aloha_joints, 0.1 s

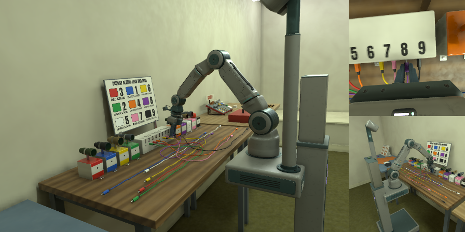R joints 6 32 1 102 3 31 -11, 625 -46 53, 25 1 -97, 5 -100 0, 11. Torso joints 485. Base. Camera -228 1177 440, 55 -81 -18, -83 -55 -5
[0.105, 0.560, 0.013, 1.785, 0.058, 0.542, -0.192, 0.10, 0.485, 0.000, 0.000, 0.000]

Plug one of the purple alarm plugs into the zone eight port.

[0.101, 0.577, 0.012, 1.754, 0.057, 0.555, -0.188, 0.00, 0.485, 0.000, 0.000, 0.001]
